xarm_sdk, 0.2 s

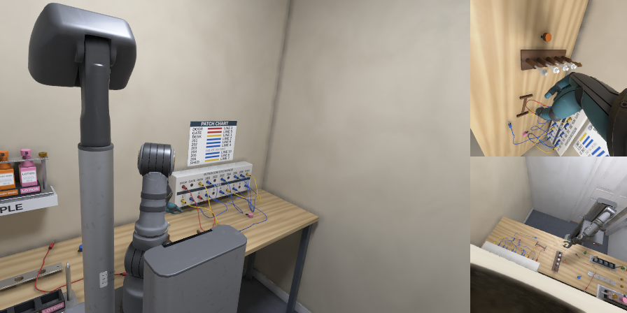R 378 -278 218, -20 -79 -58, 83 18 -53, 15, tips 13 20 105, 13 58 105, 5 37 62. Base. Camera -524 285 777, 70 -67 -26, -66 -74 11
arm.set_servo_cartesian([377.8, -277.9, 217.6, -137.9, 38.3, 131.4])
arm.set_gripper_position(155)
arm.move_thumb(12.8, 20.3, 104.8)
arm.move_index(12.7, 58.5, 105.5)
arm.move_middle(5.4, 36.6, 62.3)
base.move(0.0, 0.0, 0.0)

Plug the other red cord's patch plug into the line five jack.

arm.set_servo_cartesian([382.2, -219.2, 205.7, -148.1, 37.3, 133.3])
arm.set_gripper_position(156)
arm.move_thumb(12.5, 20.3, 104.5)
arm.move_index(12.7, 57.8, 105.3)
arm.move_middle(5.1, 36.6, 62.5)
base.move(0.0, -0.1, 0.0)
